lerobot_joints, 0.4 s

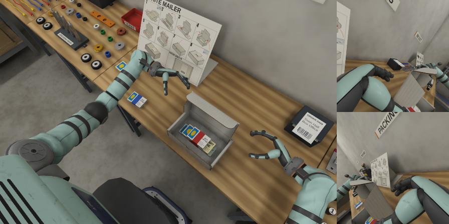R joints 37 38 -9 74 138 -87 35, 527 -184 1016, -41 88 -26, 91 41 -3, 66, tips 13 0 104, 18 79 106, 3 78 105. L joints 47 26 1 58 134 -107 38, 551 159 1015, -51 -82 -26, -85 52 3, 81, tips 13 8 104, 18 -86 105, 3 -87 105. Torso joints 283. Base. Camera 213 -143 1678, 32 35 -88, 63 -77 -8
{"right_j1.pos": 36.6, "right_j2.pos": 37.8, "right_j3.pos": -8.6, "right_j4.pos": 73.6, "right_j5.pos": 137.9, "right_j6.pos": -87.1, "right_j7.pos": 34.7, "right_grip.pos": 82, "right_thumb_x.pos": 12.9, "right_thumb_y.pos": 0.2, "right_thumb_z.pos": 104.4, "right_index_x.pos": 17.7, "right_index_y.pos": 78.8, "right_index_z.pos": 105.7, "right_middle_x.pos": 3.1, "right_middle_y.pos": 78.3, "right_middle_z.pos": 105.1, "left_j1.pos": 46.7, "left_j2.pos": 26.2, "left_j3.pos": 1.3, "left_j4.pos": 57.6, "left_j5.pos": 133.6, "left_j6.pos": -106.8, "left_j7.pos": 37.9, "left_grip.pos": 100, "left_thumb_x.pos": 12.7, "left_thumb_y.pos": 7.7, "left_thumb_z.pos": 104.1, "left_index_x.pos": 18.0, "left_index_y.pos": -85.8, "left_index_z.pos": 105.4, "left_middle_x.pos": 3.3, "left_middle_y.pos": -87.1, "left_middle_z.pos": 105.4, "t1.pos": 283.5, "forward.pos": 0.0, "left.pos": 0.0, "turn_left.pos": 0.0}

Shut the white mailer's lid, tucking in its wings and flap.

{"right_j1.pos": 36.6, "right_j2.pos": 37.6, "right_j3.pos": -8.7, "right_j4.pos": 73.7, "right_j5.pos": 137.7, "right_j6.pos": -86.9, "right_j7.pos": 34.7, "right_grip.pos": 64, "right_thumb_x.pos": 13.0, "right_thumb_y.pos": 8.3, "right_thumb_z.pos": 104.4, "right_index_x.pos": 17.7, "right_index_y.pos": 74.1, "right_index_z.pos": 105.7, "right_middle_x.pos": 3.2, "right_middle_y.pos": 70.4, "right_middle_z.pos": 105.1, "left_j1.pos": 47.4, "left_j2.pos": 24.4, "left_j3.pos": 0.4, "left_j4.pos": 58.1, "left_j5.pos": 131.4, "left_j6.pos": -104.6, "left_j7.pos": 37.6, "left_grip.pos": 100, "left_thumb_x.pos": 12.7, "left_thumb_y.pos": 8.0, "left_thumb_z.pos": 104.6, "left_index_x.pos": 18.0, "left_index_y.pos": -86.8, "left_index_z.pos": 105.4, "left_middle_x.pos": 3.3, "left_middle_y.pos": -87.3, "left_middle_z.pos": 105.4, "t1.pos": 283.5, "forward.pos": 0.1, "left.pos": 0.0, "turn_left.pos": 0.0}
